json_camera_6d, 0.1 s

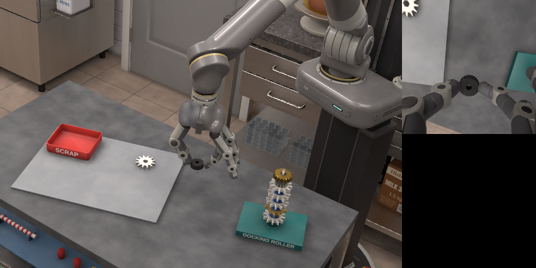R -8 62 1643, -9 81 57, 99 15 -6, 27, tips 0 -26 176, 30 95 176, 0 24 178, -30 95 176. Camera 1154, 10 -81 -57
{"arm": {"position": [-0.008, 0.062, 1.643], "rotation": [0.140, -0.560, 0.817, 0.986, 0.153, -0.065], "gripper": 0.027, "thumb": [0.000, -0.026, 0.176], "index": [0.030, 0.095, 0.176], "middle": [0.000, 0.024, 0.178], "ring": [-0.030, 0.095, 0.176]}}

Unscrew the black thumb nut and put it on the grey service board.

{"arm": {"position": [-0.050, 0.081, 1.669], "rotation": [0.267, -0.528, 0.806, 0.959, 0.228, -0.168], "gripper": 0.012, "thumb": [0.000, -0.016, 0.173], "index": [0.030, 0.094, 0.176], "middle": [0.000, 0.010, 0.173], "ring": [-0.030, 0.095, 0.176]}}
